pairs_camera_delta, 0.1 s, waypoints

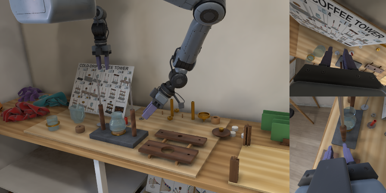R 7 75 1175, -62 73 30, 10 -30 95, 34. L -230 -163 1509, 6 95 32, 96 3 -26, 35. Base. Camera 611, -7 -94 -33

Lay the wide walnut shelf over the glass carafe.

R: position x=+44 y=+72 z=-73 rotation rx=-6.0 ry=+23.0 rz=-20.4 | L: position x=+0 y=+0 z=+0 rotation rx=-0.3 ry=+0.1 rz=-0.1 | base forward=+0 left=-1 turn_left=+0.0
